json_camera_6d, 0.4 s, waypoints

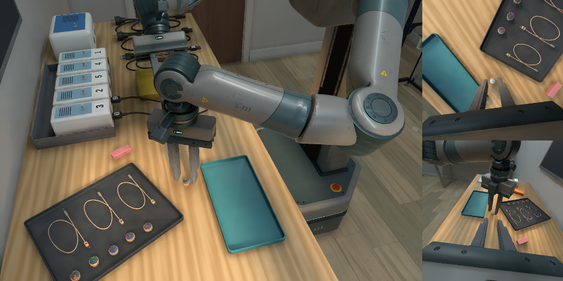R -95 -99 803, 22 95 -22, -97 18 -19, 26. L -58 79 761, 0 73 68, -98 -15 16, 28. Camera 605, 0 -73 -68
{"right": {"position": [-0.095, -0.099, 0.803], "rotation": [0.139, -0.252, -0.958, -0.966, 0.179, -0.187], "gripper": 0.026}, "left": {"position": [-0.058, 0.079, 0.761], "rotation": [-0.216, 0.667, -0.713, -0.976, -0.150, 0.156], "gripper": 0.028}}

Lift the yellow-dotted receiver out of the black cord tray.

{"right": {"position": [-0.095, -0.099, 0.803], "rotation": [0.139, -0.252, -0.958, -0.966, 0.178, -0.187], "gripper": 0.026}, "left": {"position": [-0.074, 0.066, 0.737], "rotation": [-0.642, 0.525, -0.559, -0.767, -0.445, 0.462], "gripper": 0.028}}
